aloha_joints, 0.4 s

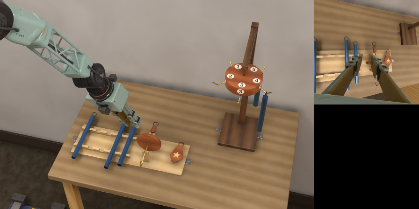R joints 36 50 102 -37 7 7, 757 -565 878, 27 -29 -92, -18 -95 25, 32. Torso joints 166. Camera -459 -1065 2414, 64 21 -74, 27 -96 -3
[0.634, 0.867, 1.775, -0.640, 0.123, 0.130, 0.18, 0.166]

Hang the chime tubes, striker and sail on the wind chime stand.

[0.482, 0.922, 1.745, -0.811, 0.393, 0.281, 0.18, 0.166]
